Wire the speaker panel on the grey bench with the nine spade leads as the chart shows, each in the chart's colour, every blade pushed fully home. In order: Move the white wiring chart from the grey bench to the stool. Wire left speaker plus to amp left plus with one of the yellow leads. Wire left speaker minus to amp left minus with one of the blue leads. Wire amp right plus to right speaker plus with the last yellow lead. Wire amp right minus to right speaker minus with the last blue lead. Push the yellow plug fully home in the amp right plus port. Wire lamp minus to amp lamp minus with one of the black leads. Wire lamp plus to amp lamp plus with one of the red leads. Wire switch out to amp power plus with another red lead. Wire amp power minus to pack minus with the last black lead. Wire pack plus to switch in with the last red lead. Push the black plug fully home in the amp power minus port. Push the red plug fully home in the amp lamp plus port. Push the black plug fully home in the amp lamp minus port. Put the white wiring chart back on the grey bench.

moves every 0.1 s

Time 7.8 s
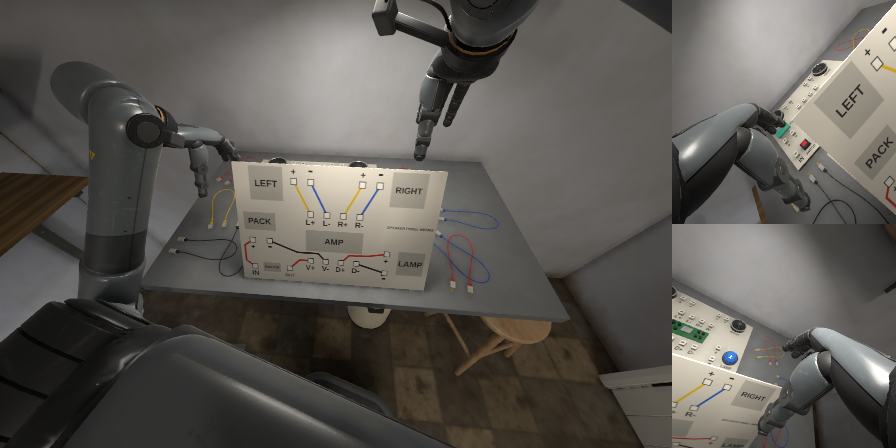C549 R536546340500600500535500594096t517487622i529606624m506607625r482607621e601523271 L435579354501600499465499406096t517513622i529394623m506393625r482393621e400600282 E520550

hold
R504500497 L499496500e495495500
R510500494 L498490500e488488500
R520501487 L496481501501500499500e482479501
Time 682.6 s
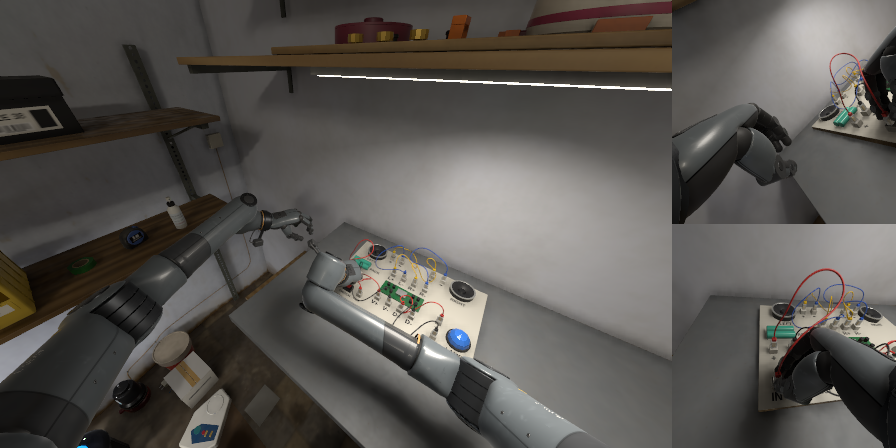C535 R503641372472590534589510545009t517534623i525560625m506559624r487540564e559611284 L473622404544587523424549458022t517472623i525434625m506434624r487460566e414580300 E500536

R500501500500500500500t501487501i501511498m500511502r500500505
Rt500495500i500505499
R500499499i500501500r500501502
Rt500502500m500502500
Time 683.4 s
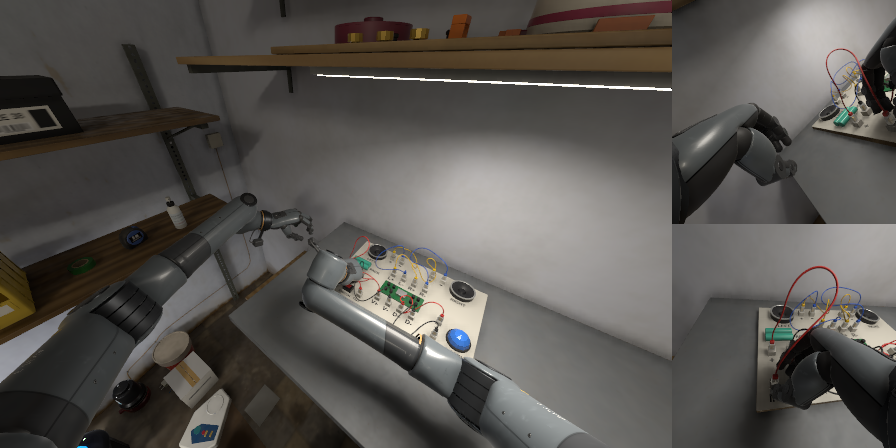C535 R504638371472590535589510544023t517527624i525567625m506567625r487541568e559611284 L473622404544587523424549458022t517472623i525434625m506434624r487460566e414580300 E500536

R505478490m500499500
R506472486
R507469486e507497501
R506468487e505496504
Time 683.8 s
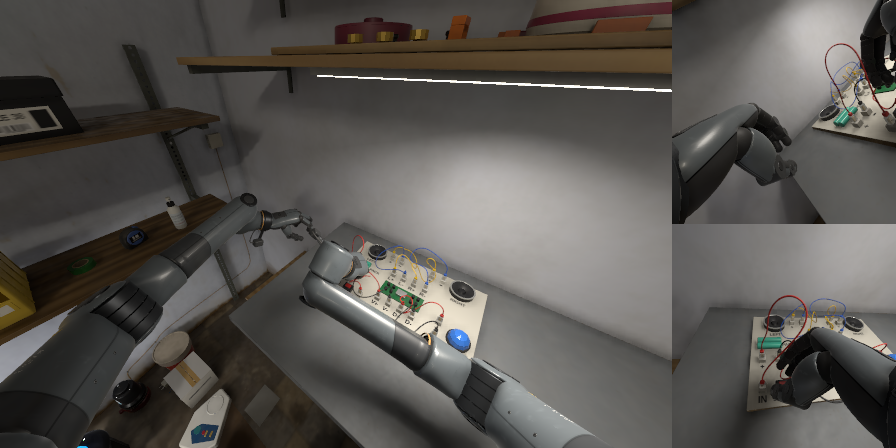C535 R506626366472589535589510544023t517527624i525567625m506566625r487541567e562611283 L473622404544587523424549458022t517472623i525434625m506434624r487460566e414580300 E500536

R504472490e502496504
R502479494
R501485498
R500491500
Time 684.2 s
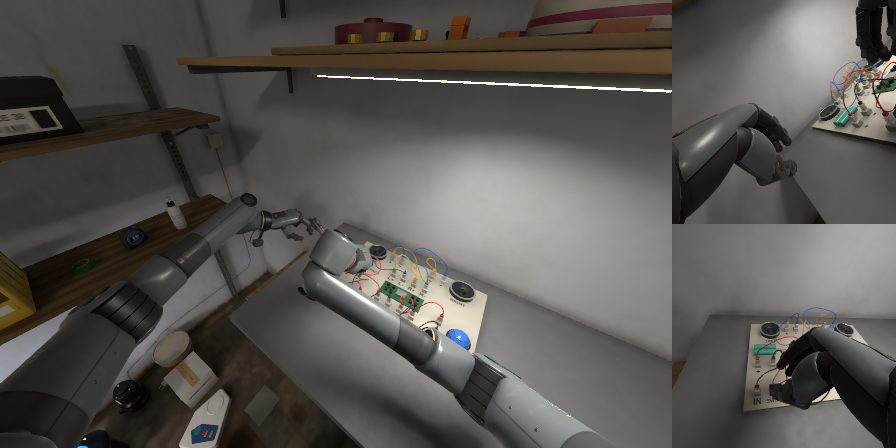C535 R507617363472590535589510544023t517527624i525567625m506566625r487541567e562610285 L473622404544587523424549458022t517472623i525434625m506434624r487460566e414580300 E500536

hold
hold
hold
hold
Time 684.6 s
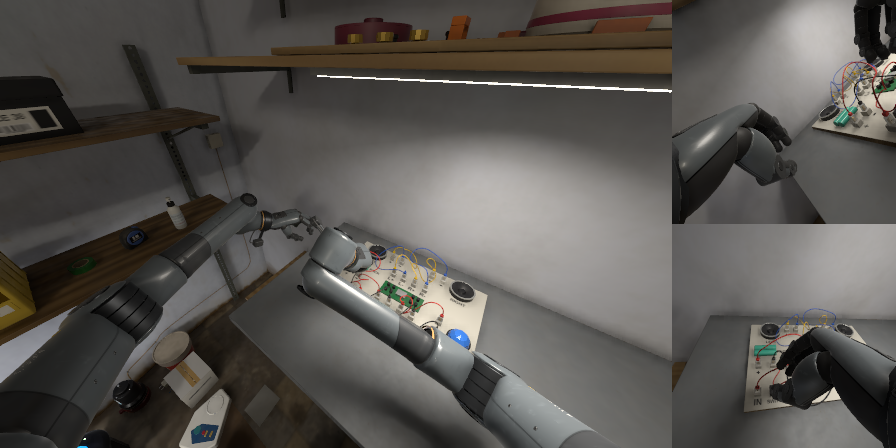C535 R507617363472590535589510544023t517527624i525567625m506566625r487541567e562609285 L473622404544587523424549458022t517472623i525434625m506434624r487460566e414580300 E500536

hold
hold
hold
hold
hold
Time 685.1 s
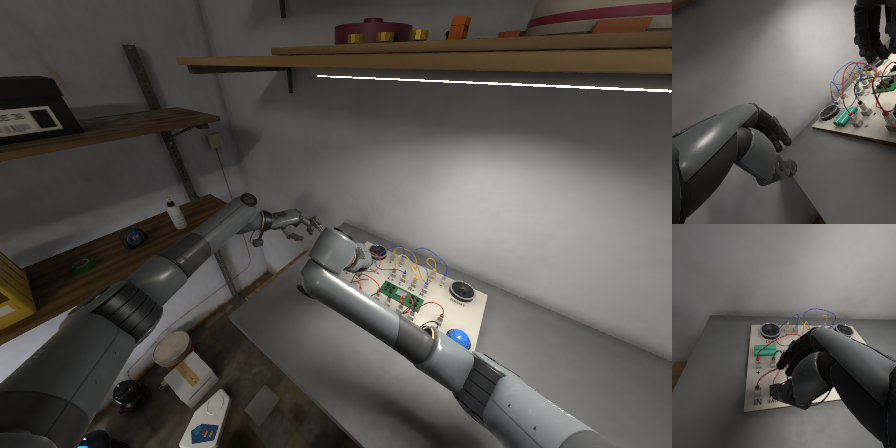C535 R507617363472590535589510544023t517527624i525567625m506566625r487541567e562609285 L473622404544587523424549458022t517472623i525434625m506434624r487460566e414580300 E500536

R502494498t499498500i500502500m500502500
R504489497500500499500
R508486496i500501500
R509484495500501499500t500499500e497503498
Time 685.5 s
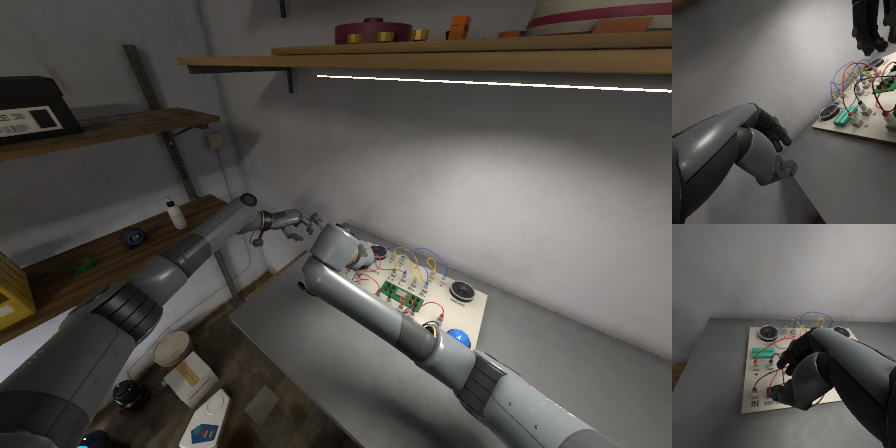C535 R508614363473590535589510545026t517526624i525568625m506568625r487541567e562609286 L473622404544587523424549458022t517472623i525434625m506434624r487460566e414580300 E500536

R514484493500501499500e472519481
R524486490500501498500e465526470
R534489487499502497500e477520470
R542494485500502496500e496515475
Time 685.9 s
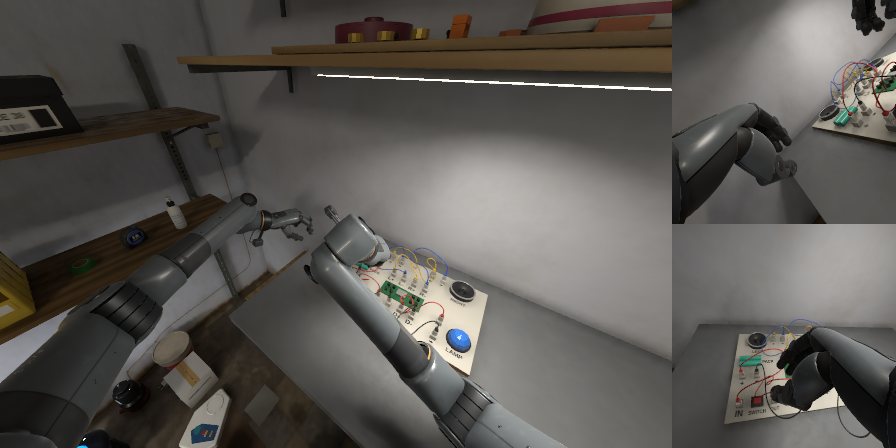C535 R517607359475590534590508543026t517525624i525568625m506568625r487541567e552617276 L473622404544587523424549458022t517472623i525434625m506434624r487460566e414580300 E500536

R546499485500502496500e511513479
R543501487500502497500e517510483
R535501489500502497500
R524501492
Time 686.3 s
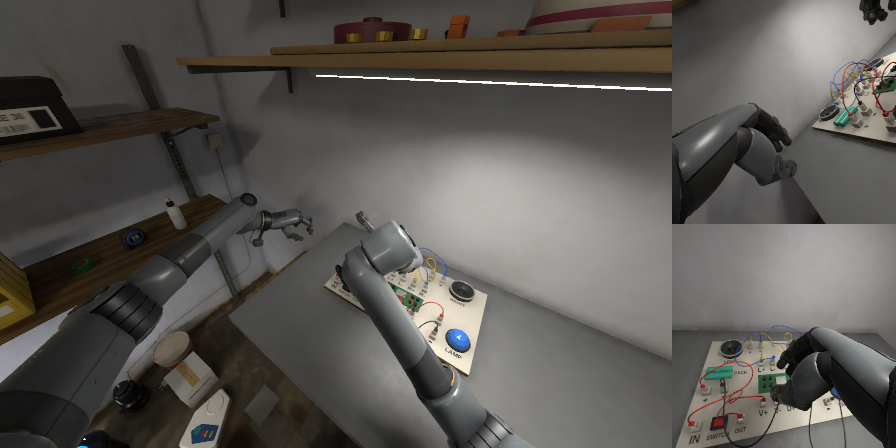C535 R536607352481592535591504541026t517525624i525568625m506568625r487541567e558621268 L473622404543587523423549458022t517472623i525434625m506434624r487460566e414580300 E500536

R514500494
R507500497
R502500499499500499500
hold
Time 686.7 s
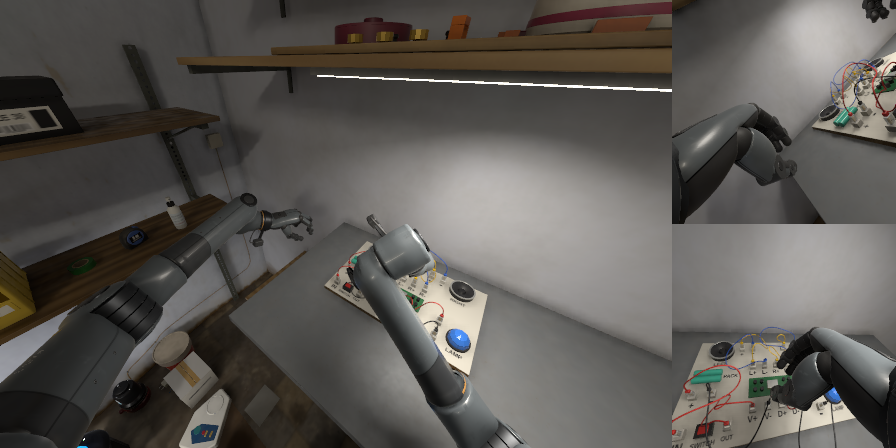C535 R540607351482592535591503541026t517525624i525568625m506568625r487541567e560622266 L473622404544587523424549458022t517472623i525434625m506434624r487460566e414580300 E500536

hold
Ri500501500
R500500500t500495501i501507501m500496497
Rt500483502i502519502m500483485
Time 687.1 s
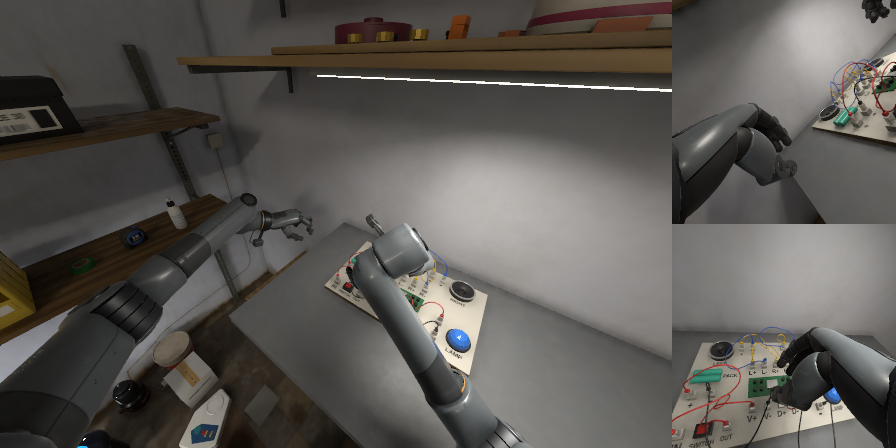C535 R540607351482592534591503541030t517523624i526573626m506565622r487541567e560622267 L473622404544587523424549458022t517472623i525434625m506434624r487460566e414580300 E500536

Rt500471500i503529500m500478469
Rt500469498i503528498m500482460
Rt500478496i502518497m500492471
Rm500499484
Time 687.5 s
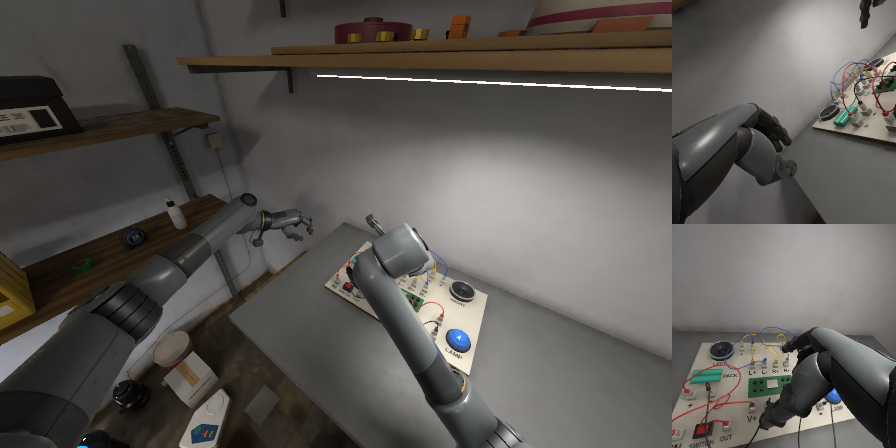C535 R540607351482592534591503541068t517490622i529604624m506543580r487541567e560622266 L473622404544587523424549458022t517472623i525434625m506434624r487460566e414580300 E500536

Rm500500493
Rm500500496
hold
hold
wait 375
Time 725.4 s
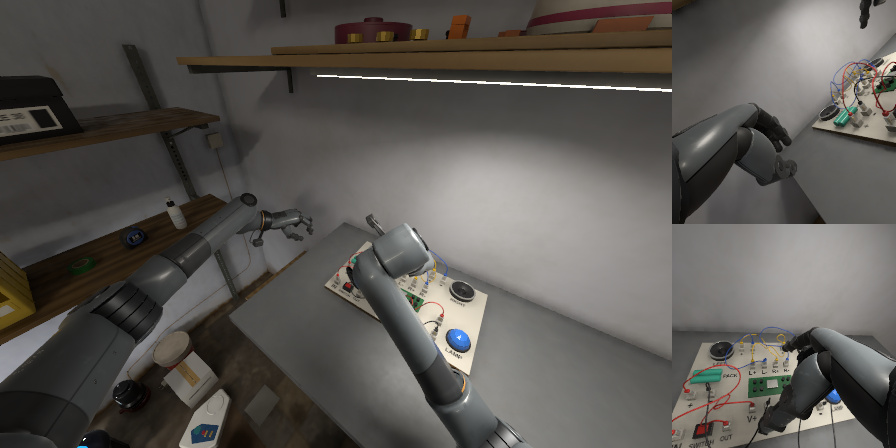C535 R540607351482592534591503541071t516488622i529605624m506544575r487541567e560622266 L473622404544587523424549458022t517472623i525434625m506434624r487460566e414580300 E500536

R500503500500497500500t500513502i499495501
R501507500500494500500t500518502i499489501
R503514499500489499500t500517502i499489501
R504519499500485499500t500513500i499488500
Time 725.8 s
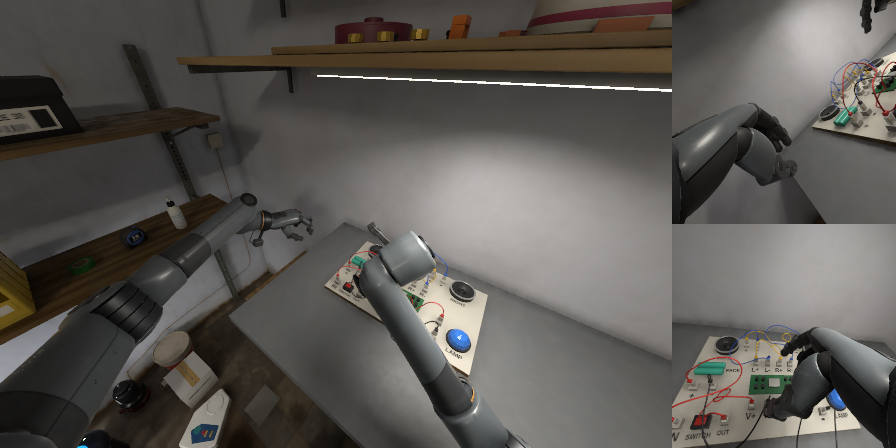C535 R541610351480592532587502549049t517503624i528595625m506544575r487541567e563623263 L473622404544587523424549458022t517472623i525434625m506434624r487460566e414580300 E500536

R504524499500485499500t500513500i499488500
R503527499500486499500t500514500i499489500
R501529500t500513500i499489500e514503479
R500529500500499500500t500509500i499488500
